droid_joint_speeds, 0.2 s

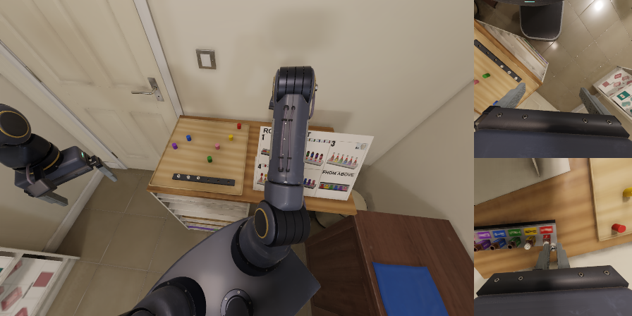R joints 25 42 -32 63 8 65 4, 449 -593 131, 0 0 -100, 81 59 0, 13. L joints -16 13 4 95 -20 80 25, 413 166 324, 0 0 -100, 0 100 0, 110. Torso joints 586. Base. Head -35 55. Camera 32 -43 739, 47 -33 -82, -58 -82 0

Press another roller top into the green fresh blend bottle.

[0.48, -0.04, 0.02, -0.14, 0.10, 0.07, -0.48, 1.00, 0.00, 0.00, 0.00, 0.00, 0.00, 0.00, 0.00, 0.00, 0.000, 0.000, 0.000, 0.00, 0.00, 0.00]
